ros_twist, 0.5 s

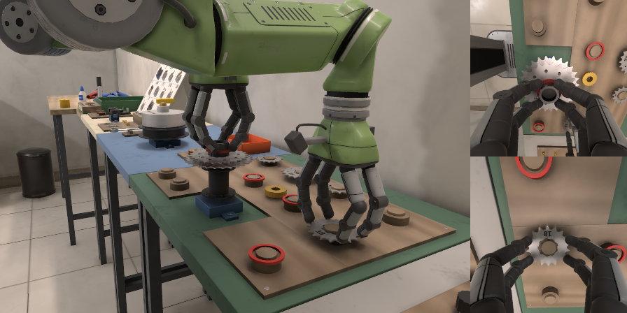R 457 -187 28, 0 0 -100, 1 100 0, 51, tips 19 -33 146, 18 34 146, -18 33 146, -18 -34 147. L 361 -1 117, 0 0 -100, 100 0 0, 18, tips 19 16 146, 18 -18 147, -18 -16 146, -18 18 147. Base. Camera 104 -527 245, 47 85 -25, 88 -48 1

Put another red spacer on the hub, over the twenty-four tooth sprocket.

right_twist: {linear: {x: 0.000, y: 0.000, z: 0.000}, angular: {x: 0.00, y: 0.00, z: 0.00}}
right_gripper: {position: 0.037}
right_thumb: {thumb_x: 0.000, thumb_y: 0.000, thumb_z: 0.000}
right_index: {index_x: 0.000, index_y: 0.000, index_z: 0.000}
right_middle: {middle_x: 0.000, middle_y: 0.000, middle_z: 0.000}
right_ring: {ring_x: 0.000, ring_y: 0.000, ring_z: 0.000}
left_twist: {linear: {x: 0.001, y: 0.001, z: -0.013}, angular: {x: 0.00, y: 0.00, z: 0.00}}
left_gripper: {position: 0.034}
left_thumb: {thumb_x: 0.000, thumb_y: 0.035, thumb_z: 0.004}
left_index: {index_x: 0.000, index_y: -0.042, index_z: 0.007}
left_middle: {middle_x: 0.000, middle_y: -0.042, middle_z: 0.008}
left_ring: {ring_x: 0.000, ring_y: 0.042, ring_z: 0.006}
cmd_vel: {linear: {x: 0.000, y: 0.000}, angular: {z: 0.000}}
